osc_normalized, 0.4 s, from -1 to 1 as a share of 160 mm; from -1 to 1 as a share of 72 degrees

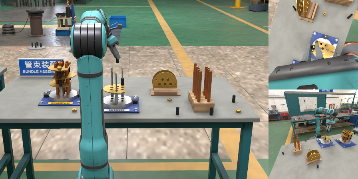R 546 -246 256, 9 -47 -88, -98 -18 0, 14. Base. Camera -1176 277 680, 89 -32 -32, -34 -94 0

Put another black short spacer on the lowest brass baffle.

[0.029, 0.068, -0.062, 0.000, 0.000, 0.000, 0.99, 0.000, 0.000, 0.000]
